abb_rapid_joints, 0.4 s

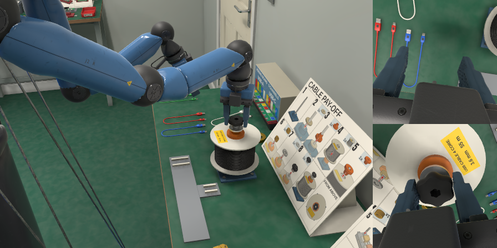R joints -31 45 50 0 -94 145, 595 94 997, 0 0 -100, -91 41 0, 47. L joints 16 0 118 7 -95 -14, 495 308 1019, 42 0 -91, 0 -100 0, 70. Torso joints 802. Base. Camera 325 -858 1630, 10 83 -54, 99 -14 -4
T_ROB_R: MoveAbsJ [-31.1,44.6,49.7,0.0,-94.2,145.4], vmax, fine, tool0;
T_ROB_R: g_MoveTo 47.4;
T_ROB_L: MoveAbsJ [16.0,0.0,118.5,6.6,-94.5,-14.1], vmax, fine, tool0;
T_ROB_L: g_MoveTo 69.7;
Set_torso [802.3];
Set_base [0.0,0.0,0.0];

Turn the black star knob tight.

T_ROB_R: MoveAbsJ [-31.1,44.8,49.6,0.1,-94.2,144.3], vmax, fine, tool0;
T_ROB_R: g_MoveTo 62.4;
T_ROB_L: MoveAbsJ [16.0,0.0,118.4,6.6,-94.5,-14.1], vmax, fine, tool0;
Set_base [-0.1,0.0,0.0];
